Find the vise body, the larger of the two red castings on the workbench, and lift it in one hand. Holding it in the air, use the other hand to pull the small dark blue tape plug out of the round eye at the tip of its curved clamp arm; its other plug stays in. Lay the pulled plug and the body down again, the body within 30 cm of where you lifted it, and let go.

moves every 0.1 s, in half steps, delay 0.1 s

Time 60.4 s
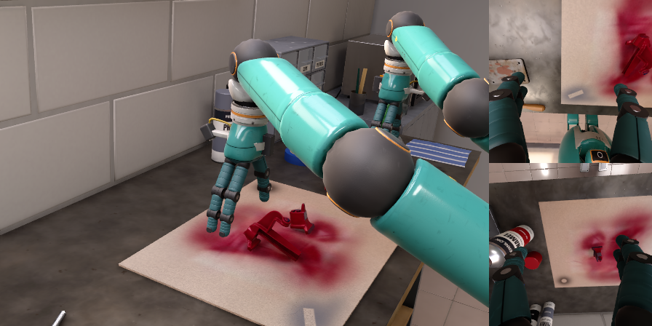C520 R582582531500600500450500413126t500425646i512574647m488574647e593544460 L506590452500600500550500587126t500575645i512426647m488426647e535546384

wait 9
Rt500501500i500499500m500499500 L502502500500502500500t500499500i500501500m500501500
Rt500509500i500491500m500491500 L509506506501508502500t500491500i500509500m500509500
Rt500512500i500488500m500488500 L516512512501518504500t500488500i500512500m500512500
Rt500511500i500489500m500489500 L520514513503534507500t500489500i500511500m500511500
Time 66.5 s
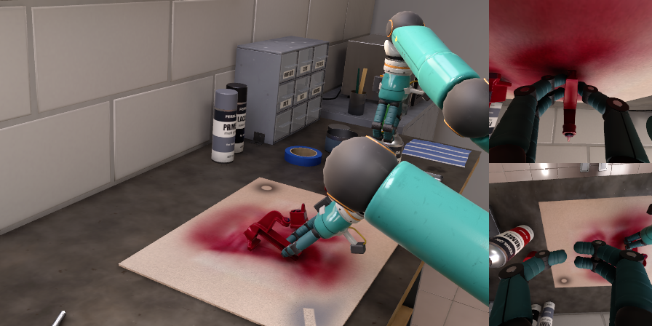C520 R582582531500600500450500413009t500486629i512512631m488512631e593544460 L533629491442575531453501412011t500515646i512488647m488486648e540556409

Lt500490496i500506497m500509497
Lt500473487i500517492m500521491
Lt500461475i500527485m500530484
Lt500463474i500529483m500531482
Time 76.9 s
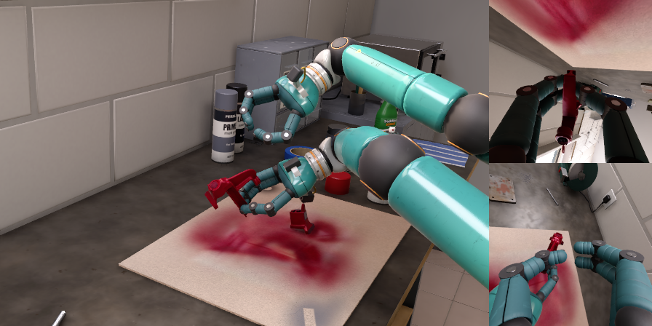C520 R507569495427559466433450556009t500487629i512512630m488513631e592549453 L510609493418555485532524408000t500509643i512493645m488492646e556561430

R502464500 L554520498493528470500
R502478499502498500500 L550524497494528472500
L546528498494530472500
R500498500 L542530497496530472500
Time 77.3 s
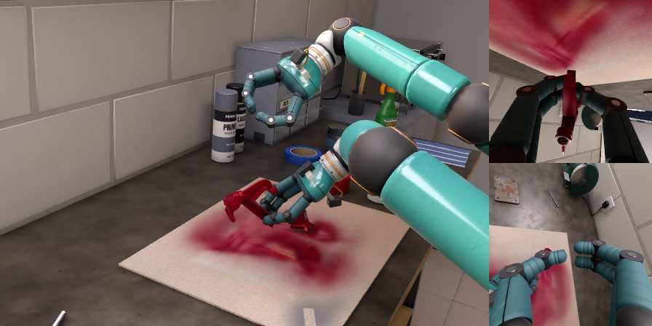C520 R508563495428560465431449551009t500487630i512512630m488513631e593546456 L521614493430571499515513402000t500509643i512493645m488492646e550556422

L537532498496530472500
L529534498497530477500
L521530499498528481500
L515526497500522484500
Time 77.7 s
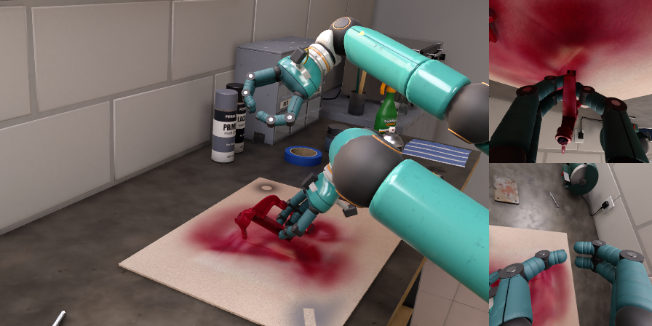C520 R508563495428560465431449552009t500487630i512512630m488513631e593546456 L529622493446583512494510401000t500509643i512493645m488492646e544557416

L509520498501516488500
L504518499501512494500
L504518501500506498500
L502514500
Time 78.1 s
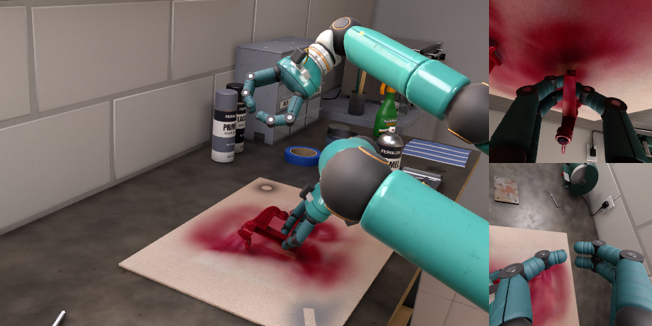C520 R508563495428560465431449552009t500487630i512512630m488513631e593546456 L531626493454587517484511402000t500509643i512493645m488492646e540560411

L502510500
L500506498
L500502498
hold
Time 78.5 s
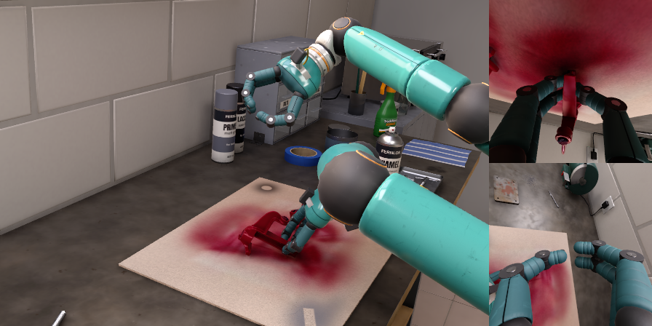C520 R508563495428560465431449552009t500487630i512512630m488513631e593546456 L531629493455588518484511402000t500509643i512493645m488492646e539562412

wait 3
L500500500
Lt500470482m500536472
hold
hold
L502502500t500484492i500514494m500520488
Lt500499500i500501500m500501500
Lt500501500i500499500m500499500
